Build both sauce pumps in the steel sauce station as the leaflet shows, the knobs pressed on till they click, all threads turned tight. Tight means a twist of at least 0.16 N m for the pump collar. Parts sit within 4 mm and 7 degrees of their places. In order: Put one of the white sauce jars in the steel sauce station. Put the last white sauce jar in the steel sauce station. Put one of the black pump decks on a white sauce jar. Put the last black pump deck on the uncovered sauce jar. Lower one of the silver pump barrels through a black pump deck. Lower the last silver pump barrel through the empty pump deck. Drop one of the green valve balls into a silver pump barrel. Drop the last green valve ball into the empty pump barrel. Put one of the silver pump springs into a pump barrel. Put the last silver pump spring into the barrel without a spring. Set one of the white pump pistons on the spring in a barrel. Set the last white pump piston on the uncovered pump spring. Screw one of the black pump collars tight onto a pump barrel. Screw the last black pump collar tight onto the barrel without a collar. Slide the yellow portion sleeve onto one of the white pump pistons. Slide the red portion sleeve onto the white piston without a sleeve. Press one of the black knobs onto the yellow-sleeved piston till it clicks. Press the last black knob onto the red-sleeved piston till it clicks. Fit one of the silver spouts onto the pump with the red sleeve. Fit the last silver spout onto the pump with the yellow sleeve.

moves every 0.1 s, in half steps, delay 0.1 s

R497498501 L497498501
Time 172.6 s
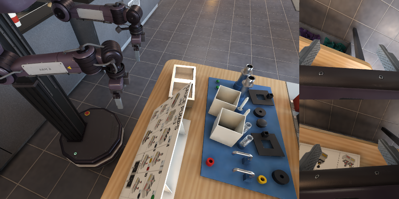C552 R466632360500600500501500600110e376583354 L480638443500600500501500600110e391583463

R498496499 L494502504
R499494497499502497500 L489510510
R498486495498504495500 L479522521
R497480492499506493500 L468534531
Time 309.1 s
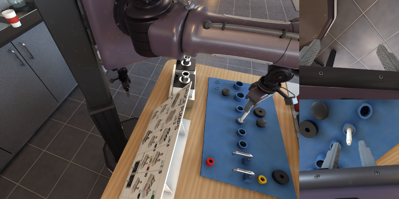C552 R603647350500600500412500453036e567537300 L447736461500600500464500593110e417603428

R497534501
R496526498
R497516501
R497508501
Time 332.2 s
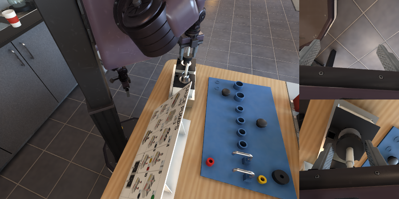C552 R545630422500600499587500549060e556509368 L447736461500600500464500593110e417603427

R499498497500402500500e500500500
R499498497500424500500e503504499
R499500497500458500500
hold
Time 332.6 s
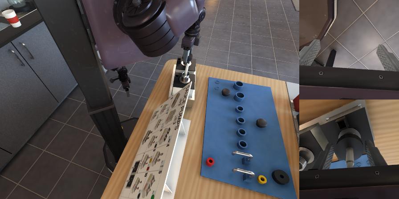C552 R545630422500600499539500592060e556509369 L447736461500600500464500593110e417603427

hold
R498498499502500501482
hold
hold
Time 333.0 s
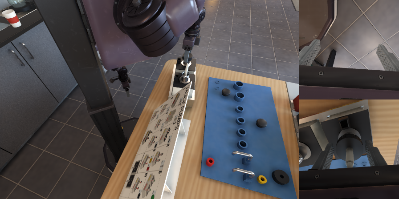C552 R545630422500600500537500593060e556509368 L447736461500600500464500593110e417603427

hold
hold
hold
R499500497500506500500
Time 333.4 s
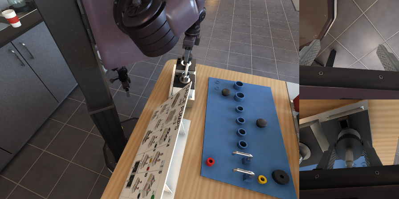C552 R545630422500600500537500593049e556509368 L447736461500600500464500593110e417603427

R499500497500530500490
R499500497500558500500
R499500497500584500500
R499500497500602500500
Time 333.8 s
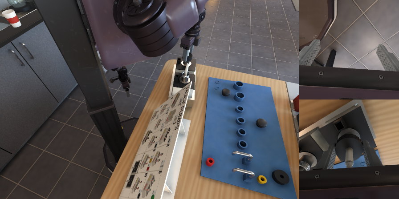C552 R545630423500600500571500570049e559512366 L447736461500600500464500593110e417603427

R499500497500610500500
R497500496500612500500
R497500496500614500500e516530490
R497500496500614500500
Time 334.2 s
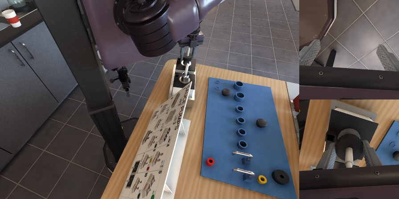C552 R545631423500600500600500493049e564520363 L447736461500600500464500593110e417603427

R497500496500612500500
R497500496500612500500
R499500497500612500500
R499500497500612500500
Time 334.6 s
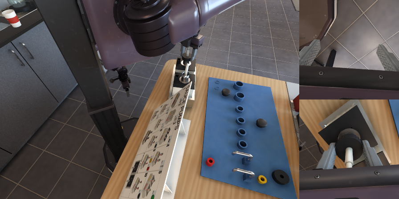C552 R545631422500600500560500420049e567528360 L447736461500600500464500593110e417603427

R497500496500612500500e508530493
R497500496500612500500
R498500499500614500500e504510497
R498500499500614500500e499500502
